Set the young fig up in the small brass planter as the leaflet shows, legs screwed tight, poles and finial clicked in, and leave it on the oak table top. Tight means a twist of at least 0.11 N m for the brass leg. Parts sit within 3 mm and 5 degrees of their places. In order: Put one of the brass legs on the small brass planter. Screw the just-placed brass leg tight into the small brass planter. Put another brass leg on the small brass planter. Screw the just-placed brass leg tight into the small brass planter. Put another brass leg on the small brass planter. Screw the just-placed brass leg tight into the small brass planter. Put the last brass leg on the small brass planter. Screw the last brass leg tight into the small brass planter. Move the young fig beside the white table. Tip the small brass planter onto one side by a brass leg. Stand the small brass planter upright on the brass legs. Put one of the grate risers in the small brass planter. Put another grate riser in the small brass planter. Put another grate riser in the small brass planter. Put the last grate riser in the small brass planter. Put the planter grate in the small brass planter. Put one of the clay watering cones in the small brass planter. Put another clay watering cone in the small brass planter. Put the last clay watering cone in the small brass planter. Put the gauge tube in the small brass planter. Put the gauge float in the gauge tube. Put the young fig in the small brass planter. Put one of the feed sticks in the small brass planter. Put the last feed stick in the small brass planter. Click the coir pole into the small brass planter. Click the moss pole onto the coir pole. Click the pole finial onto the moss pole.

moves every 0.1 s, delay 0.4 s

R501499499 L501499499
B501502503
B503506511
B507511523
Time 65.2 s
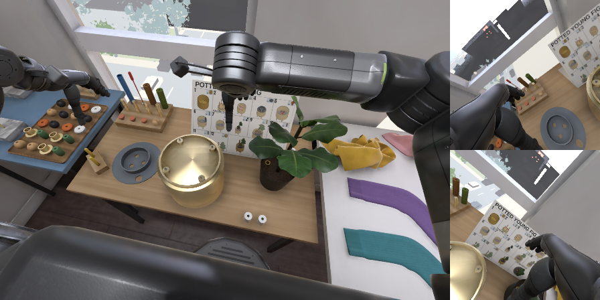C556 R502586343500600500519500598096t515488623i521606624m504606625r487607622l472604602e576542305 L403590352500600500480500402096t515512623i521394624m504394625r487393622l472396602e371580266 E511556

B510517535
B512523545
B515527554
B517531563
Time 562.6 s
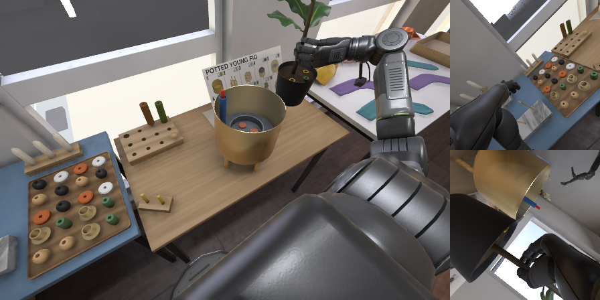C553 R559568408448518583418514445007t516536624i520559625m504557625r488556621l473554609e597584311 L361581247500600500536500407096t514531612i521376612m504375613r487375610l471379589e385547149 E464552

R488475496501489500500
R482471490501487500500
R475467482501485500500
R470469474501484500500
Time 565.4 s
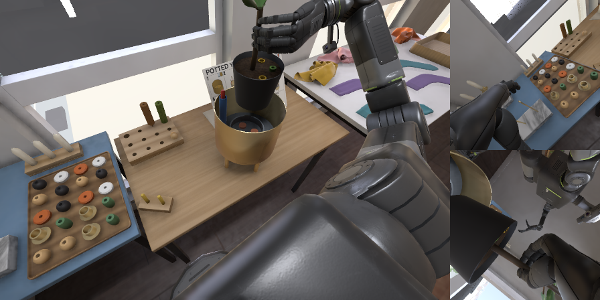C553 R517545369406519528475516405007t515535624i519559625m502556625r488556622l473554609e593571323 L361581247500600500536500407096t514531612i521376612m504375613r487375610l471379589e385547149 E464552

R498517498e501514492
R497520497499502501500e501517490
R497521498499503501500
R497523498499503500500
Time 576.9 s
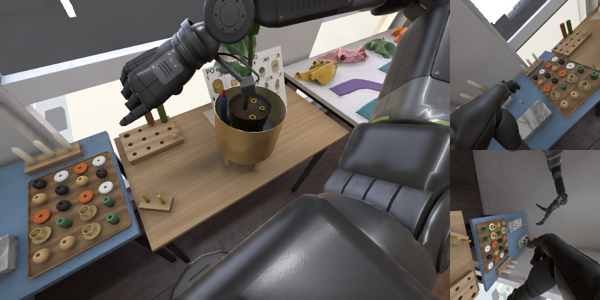C553 R459559326445574539442500418071t515488623i515604624m506544577r490540570l479539564e573508331 L361581247500600500536500407096t514531612i521376612m504375613r487375610l471379589e385547150 E464552

R527503503493518493500t500513500
R539507503491522491500t500511500i500495499
R547513501491517491500t500512500i500493499
R550520498493507494500t500514500i500491499e542526484
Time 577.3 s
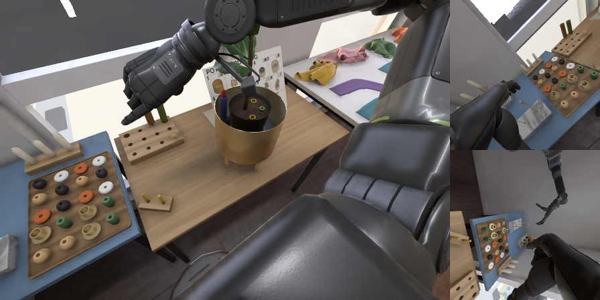C553 R459559326447575539440500420064t515492624i515599626m506543575r490540567l478539560e573507331 L361581247501600500536500407096t514531612i521376612m504375613r487375610l471379589e386547150 E464552

R549528494498492498500t500512500i500490500e549560494
R544532490502479501500t500510500i500488500e547588499
R534533488504472504500t500508500i500488500e533598499
R523533487504471505500t500500499i500497500e515599498
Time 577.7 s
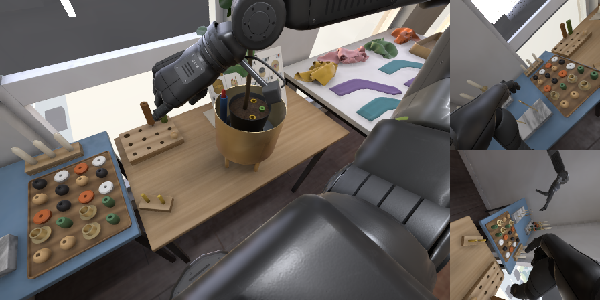C553 R477564327467585541421499438039t515510624i515586626m506543574r490541566l478539560e589507320 L361581247501600500536500407096t514531612i521376612m504375613r487375610l471379589e386547150 E464552

R514535486505471507500t500498500i500499500e503590494
R504540487505473508500t500503500i500496500e497565493
R493545488504478509500t500503500e492547495
R480545491503487508500t500505500i500496500e484544500
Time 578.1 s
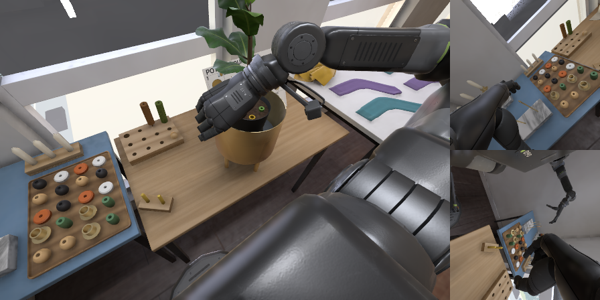C553 R492576322454583532442499419020t515523624i515572625m506543574r490541566l478539560e602547319 L361580247500600500536500407096t514531612i521376612m504375613r487375610l471379589e385547150 E464552

R469543493503497507500t501509498i501490498m500500499r500500499l501500499e476548501
R460539495502505505500t500499500i500499500m499500500r500499500l501500500
R455536497501511504500t500502499i500497499
R453533498501515503500t499498501i499504501m500500501
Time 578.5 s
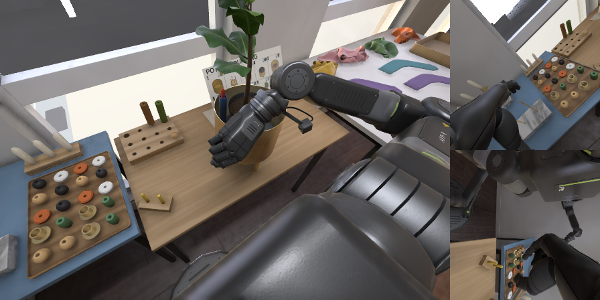C553 R492593316435574518473499404017t515524624i515569626m506543574r490541566l478539560e599571317 L361580247500600500536500407096t514531612i521376612m504375613r487375610l471379589e385547150 E464552

R452532498501517503500
R453531499501517503500r500501500
R455532499501517502500e459548475
R459534500501516502500e461544469
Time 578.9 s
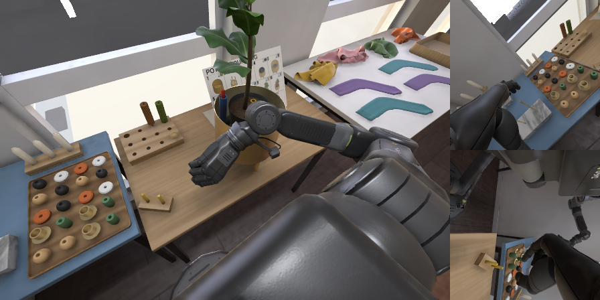C553 R475610314432569525465500406011t515527623i516564625m506543574r490540566l479539559e586592317 L361581247500600500536500407096t514531612i521376612m504375613r487375610l471379589e385547150 E464552

R465534500500514502500
R473532501500511501500
R482528501500508501500
R491524501500505501500
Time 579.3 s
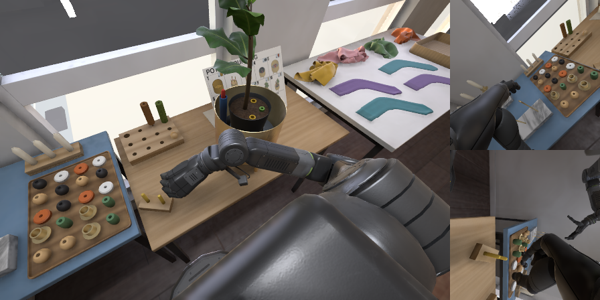C553 R455623314437566542444500417014t515526624i515567626m506543575r490540566l479539560e569611308 L361581247500600500536500407096t514531612i521376612m504375613r487375610l471379589e385547150 E464552

R497518501500503500500
R499509501
R500502501
hold
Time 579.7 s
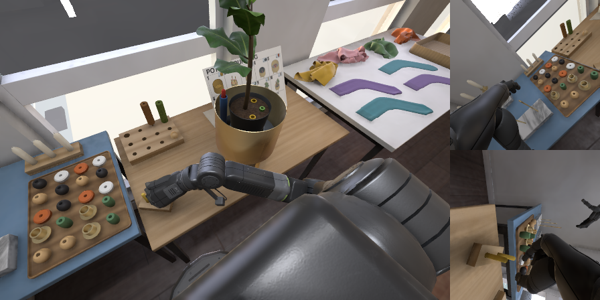C553 R445635314443564551434499425014t515526624i515567626m506543575r490540566l479539560e562619300 L361581247500600500536500407096t514531612i521376612m504375613r487375610l471379589e386547150 E464552

hold
R501506501t500502500i500497500
R500513501t500506500i500494500
R500516500i500494500
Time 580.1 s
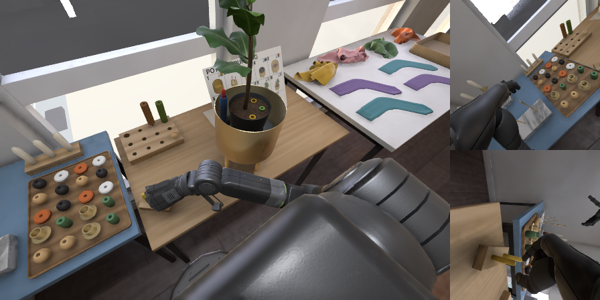C553 R445639314444564552432500426014t515526624i515567626m506543575r490540566l479539560e561619299 L361581247500600500536500407096t514531612i521376612m504375613r487375610l471379589e386547150 E464552

R500515500499501499500t500505500i501494500
R500509500t500504500i501494500
Rt500504500
R501500501t500501500
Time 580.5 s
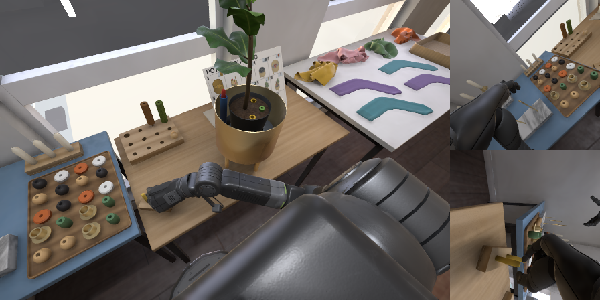C553 R444642314444565552432500426008t515530624i515563626m506543574r490540566l479539560e562619298 L361581247500600500536500407096t514531612i521376612m504375613r487375610l471379589e385547150 E464552

Rt501505499i501494498m500500499r500500499l500500499
Rt501506498i501493497m500500497r500500497l500500497
R500499501t501504498i501495498
R500491501t500506498i500494498m500500497r500500497l500500497
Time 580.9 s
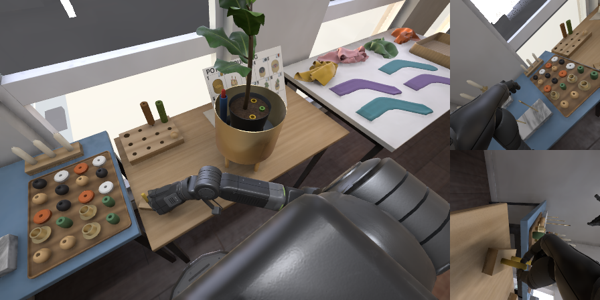C553 R444646314445565552432500427002t515534625i516558626m506543574r490540566l479539560e562620297 L361581247500600500536500407096t514531612i521376612m504375613r487375610l471379589e386547150 E464552

R501482502t501507498m500500497r500500497e498500501
R506473504i501493498m500500497r500500497l501501498e502497504
R513466507t501508498m500500497r500500497e508493510
R525458510500498500500m500500497r500501498l500501498e519484519
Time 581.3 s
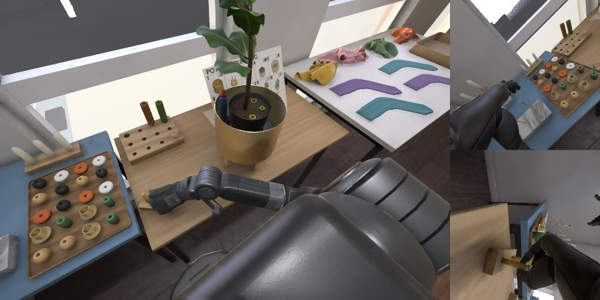C553 R445644314445565552432500427001t515534624i516556625m506543571r490540563l479539556e562620297 L361581247500600500536500407096t514531612i521376612m504375613r487375610l471379589e386547150 E464552

R535453512500496500500t500509498i501492498m500500497r500501498e530475526
R542450512500494501500t501510497i502490497m500500497r499501498l500501498e539465530
R544451511500492501500t501511497i502489496m500500497r499501498e543456529
R546453510500490500500m500501498r500501498l500501498e548446525
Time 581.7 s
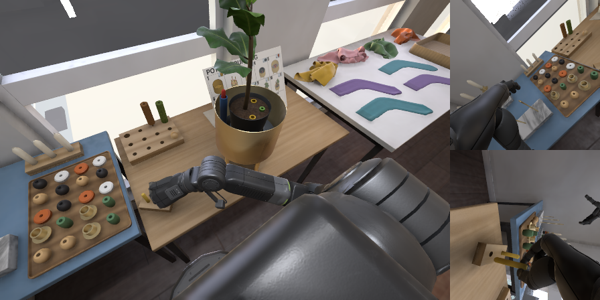C553 R450631316444565551432500426000t515535624i516556625m506544568r490541560l479540554e566617302 L361581247501600500536500407096t514531612i521376612m504375613r487375610l471379589e386547150 E464552

R547455509500489500500m500501498e550438519
R544460508500490500500t501510497i501491497r500501499e548436510
R541465508500492500500t502510497e543438500
R536468508500493500500t502509497
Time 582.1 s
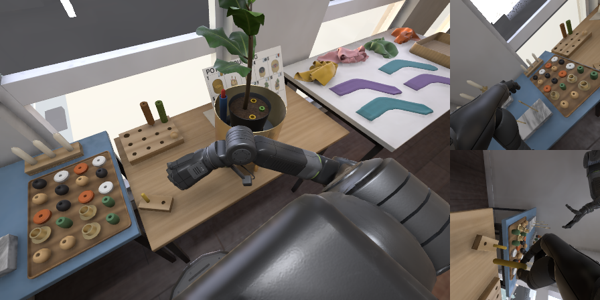C553 R465613319439565546439500420000t515535624i516556626m507544564r490542558l479541552e578605310 L361581247500600500536500407096t514531612i521376612m504375613r487375610l471379589e385547150 E464552

R532472508500494501500e522484481
R530475508500495501500t501508498i501491497e509516476
R531477509499497500500t501509497e504524476
R537473513499500500500t502510497
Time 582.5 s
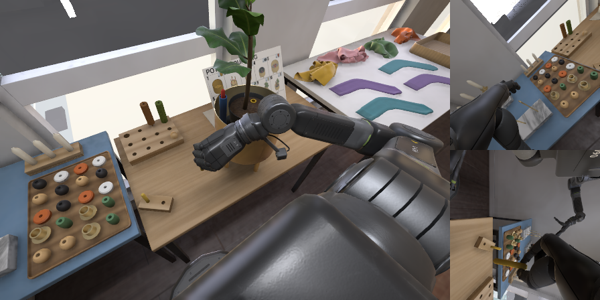C553 R485595322433565537451500413000t515535624i516556626m507545563r490543556l478541551e601574314 L361581247500600500536500407096t514531612i521376612m504375613r487375610l471379589e385547150 E464552

R545467517500503500500
R549466523500510500500r500501499
R547467530500517500500t501510497
R538474542499524499500
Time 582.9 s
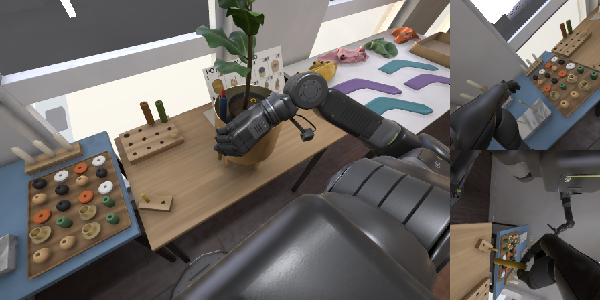C553 R498585325431564534456500410000t515535624i516556626m507545563r490543556l478541551e604581304 L361581247500600500536500407096t514531612i521376612m504375613r487375610l471379589e385547150 E464552

R526482552499528499500e505492501
R511495555500525500500e505488505
R500507553500519500500e503488508
R496515537500511500500e501494504
